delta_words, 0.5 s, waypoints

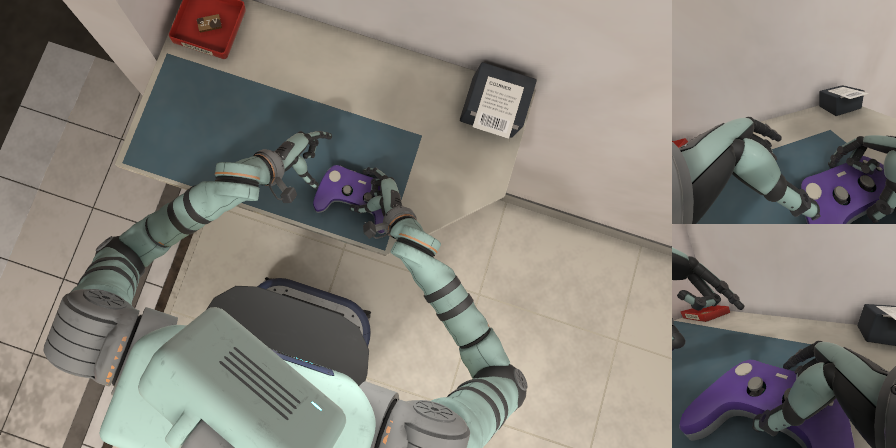R 62 1172 265, -66 71 23, 33 0 94, 47, tips 13 -2 104, 13 79 105, 5 38 53. L -18 1096 305, 60 79 -9, -27 9 -96, 60, tips 12 10 103, 12 -89 103, 5 -36 62. Base. Camera 1204, 1 99 16, 100 -1 0

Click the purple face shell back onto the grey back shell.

R right 32 up 51 near 27 tipaway 1 tipleft 2 open 14t500490499i500511499m500499509 L left 38 up 16 near 25 tipnear 7 cw 3 tipright 9 open 1t500500500i500500500m500500500 B500500500
